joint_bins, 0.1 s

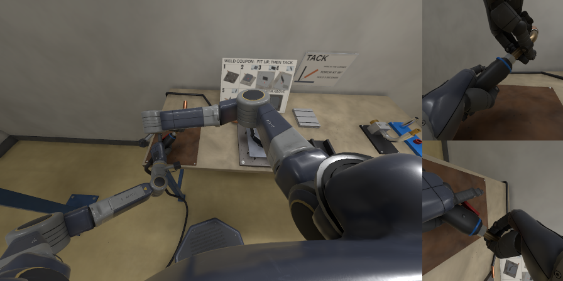R joints 1 79 -94 73 38 -91 49, 560 -17 131, 5 -56 -83, 96 24 -11, 0, tips 16 43 123, 25 49 124, 6 46 122, -10 40 63, -21 39 57. L joints 44 47 -123 84 -56 -57 151, 558 60 40, 67 -43 -61, -74 -31 -59, 0, tips 34 -74 95, 26 -128 110, 5 -34 74, -9 -29 70, -26 -26 68. Torso joints 661. Base. Camera 105 -20 648, 55 -17 -81, -29 -96 0

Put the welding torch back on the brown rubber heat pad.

128 128 128 128 128 128 128 0 128 128 128 128 128 128 128 128 128 128 128 128 128 128 128 128 128 128 128 128 128 128 0 128 128 128 128 128 128 128 128 128 128 128 128 128 128 128 128 128 128 128
